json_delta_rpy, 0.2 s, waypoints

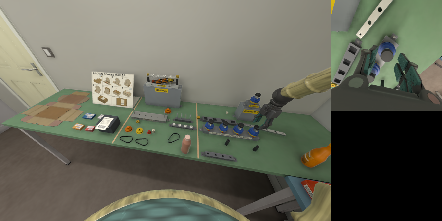R 623 -682 1011, 0 0 -100, -100 -9 0, 53. Base. Camera 136 -7 1575, 76 -4 -65, -5 -100 0

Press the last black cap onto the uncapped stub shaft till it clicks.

{"arm": {"position": {"x": 2.4, "y": 13.4, "z": 33.9}, "rotation": {"roll": 0.0, "pitch": 0.1, "yaw": 0.0}, "grip": 0.63}, "base": {"forward": 0.1, "left": 0.0, "turn_left": 0.0}}
